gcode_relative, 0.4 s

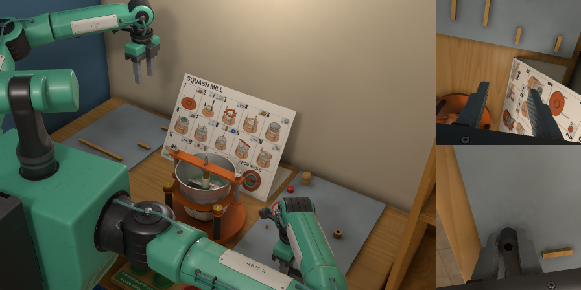R 356 -485 38, 0 1 -100, 99 -15 0, 21. L 656 116 322, 1 1 -100, 99 -14 1, 47. Base. Camera -575 -683 1108, 74 33 -58, 42 -91 3

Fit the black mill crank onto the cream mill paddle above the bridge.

T1 G91 G1 X18.9 Y44.8 Z67.3 A0.0 B0.0 C0.0 S0.1
